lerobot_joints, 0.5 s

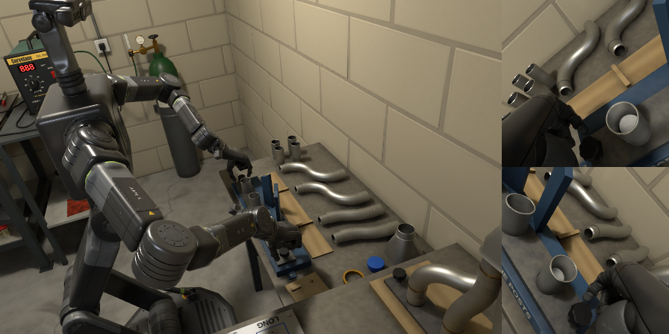R joints 50 68 -84 106 44 -31 33, 416 -292 63, -1 -1 -100, 91 42 -1, 27, tips 15 18 124, 15 76 126, 7 44 74, -10 40 66, -21 39 59. L joints 65 42 -105 113 19 -68 95, 417 145 66, 0 0 -100, -100 -3 0, 26, tips 15 -18 124, 15 -76 126, 7 -44 74, -10 -40 66, -22 -39 59. Torso joints 368. Base. Camera 180 -1060 876, 19 82 -53, 94 -31 -13
{"right_j1.pos": 49.8, "right_j2.pos": 67.8, "right_j3.pos": -84.3, "right_j4.pos": 106.1, "right_j5.pos": 43.7, "right_j6.pos": -31.1, "right_j7.pos": 33.4, "right_grip.pos": 28, "right_thumb_x.pos": 14.8, "right_thumb_y.pos": 17.9, "right_thumb_z.pos": 124.5, "right_index_x.pos": 14.5, "right_index_y.pos": 75.7, "right_index_z.pos": 125.6, "right_middle_x.pos": 6.5, "right_middle_y.pos": 44.0, "right_middle_z.pos": 73.7, "right_ring_x.pos": -10.2, "right_ring_y.pos": 40.0, "right_ring_z.pos": 65.5, "right_little_x.pos": -21.2, "right_little_y.pos": 38.9, "right_little_z.pos": 59.5, "left_j1.pos": 65.1, "left_j2.pos": 42.4, "left_j3.pos": -105.1, "left_j4.pos": 112.8, "left_j5.pos": 18.9, "left_j6.pos": -67.8, "left_j7.pos": 95.3, "left_grip.pos": 27, "left_thumb_x.pos": 15.0, "left_thumb_y.pos": -18.5, "left_thumb_z.pos": 124.4, "left_index_x.pos": 14.9, "left_index_y.pos": -75.7, "left_index_z.pos": 125.8, "left_middle_x.pos": 6.7, "left_middle_y.pos": -44.0, "left_middle_z.pos": 74.5, "left_ring_x.pos": -9.8, "left_ring_y.pos": -40.1, "left_ring_z.pos": 65.7, "left_little_x.pos": -21.5, "left_little_y.pos": -38.9, "left_little_z.pos": 59.4, "t1.pos": 368.1, "forward.pos": 0.0, "left.pos": 0.0, "turn_left.pos": 0.0}

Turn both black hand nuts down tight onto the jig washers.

{"right_j1.pos": 64.0, "right_j2.pos": 66.4, "right_j3.pos": -98.3, "right_j4.pos": 96.3, "right_j5.pos": 98.5, "right_j6.pos": -26.2, "right_j7.pos": -36.4, "right_grip.pos": 15, "right_thumb_x.pos": 14.9, "right_thumb_y.pos": 26.0, "right_thumb_z.pos": 124.5, "right_index_x.pos": 14.7, "right_index_y.pos": 64.7, "right_index_z.pos": 125.6, "right_middle_x.pos": 6.5, "right_middle_y.pos": 44.0, "right_middle_z.pos": 73.8, "right_ring_x.pos": -9.9, "right_ring_y.pos": 39.8, "right_ring_z.pos": 65.0, "right_little_x.pos": -20.8, "right_little_y.pos": 38.8, "right_little_z.pos": 59.5, "left_j1.pos": 62.8, "left_j2.pos": 37.6, "left_j3.pos": -101.7, "left_j4.pos": 111.3, "left_j5.pos": 21.1, "left_j6.pos": -81.8, "left_j7.pos": 107.6, "left_grip.pos": 14, "left_thumb_x.pos": 15.0, "left_thumb_y.pos": -26.3, "left_thumb_z.pos": 124.4, "left_index_x.pos": 15.0, "left_index_y.pos": -62.6, "left_index_z.pos": 125.8, "left_middle_x.pos": 6.7, "left_middle_y.pos": -44.0, "left_middle_z.pos": 74.6, "left_ring_x.pos": -9.9, "left_ring_y.pos": -40.4, "left_ring_z.pos": 65.0, "left_little_x.pos": -21.0, "left_little_y.pos": -39.3, "left_little_z.pos": 59.4, "t1.pos": 366.3, "forward.pos": 0.0, "left.pos": 0.0, "turn_left.pos": 0.0}
